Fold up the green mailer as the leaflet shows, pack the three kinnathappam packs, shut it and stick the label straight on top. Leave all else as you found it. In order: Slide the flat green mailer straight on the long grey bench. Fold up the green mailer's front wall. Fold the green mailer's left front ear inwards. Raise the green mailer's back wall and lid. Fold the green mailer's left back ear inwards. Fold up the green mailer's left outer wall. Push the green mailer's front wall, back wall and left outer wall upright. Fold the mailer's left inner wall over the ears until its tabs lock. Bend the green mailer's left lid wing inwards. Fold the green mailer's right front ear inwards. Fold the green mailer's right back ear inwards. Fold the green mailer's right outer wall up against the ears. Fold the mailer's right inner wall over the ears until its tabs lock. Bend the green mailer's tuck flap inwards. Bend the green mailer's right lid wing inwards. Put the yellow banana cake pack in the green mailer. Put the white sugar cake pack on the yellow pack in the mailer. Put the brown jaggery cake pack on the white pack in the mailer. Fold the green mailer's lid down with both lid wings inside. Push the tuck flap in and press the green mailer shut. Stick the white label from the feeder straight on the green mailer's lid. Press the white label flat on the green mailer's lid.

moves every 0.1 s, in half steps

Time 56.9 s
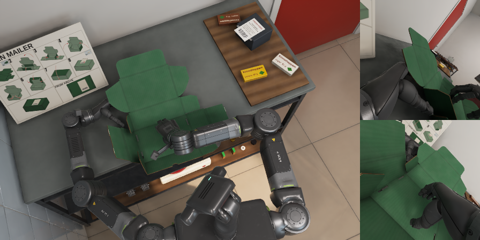C565 R474821379497600506448494585065t514507624i521586626m504587626r488589622l473587609e566784375 L433821409594526479477507403096t515513623i521394624m504394625r488393622l472397603e407814322

R496414468511512510500t501511500i500490500m500488500r500488500l500488500e479446491
R497428464511512511500t500510500i500488500m500487500r500488500l500489500
R494454452511508518500t500509500i500488500m500487500r500488500l500489500
R493482442510506522500t500509500i500488500m500488500r500488500l500490500
R492504432509502527500t500510500i500495500m500494500r500495500l500495500
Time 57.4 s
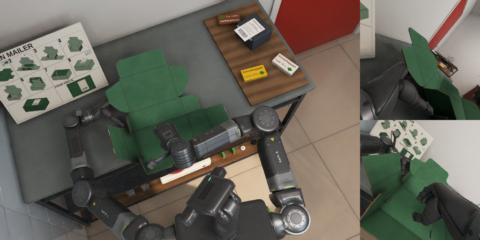C565 R472807369485598516457479588031t515522625i521568625m504567626r488570622l473569609e561776373 L433821409594526479477507403096t515513623i521394624m504394625r488393622l472397603e407814322

R491514426510502530500t500506500i500498500m500499499r500494500l500497500e478506495
R488518423511500532500t501514496i500491498m500494498e475480490
R488520423511500532500t500501500i500497500m500498500r500498500e470466487
R490520422508500531500t501506498i500497499m500498499r500499500e456482483
R491524426508500531500t502515495i500493497m500497498
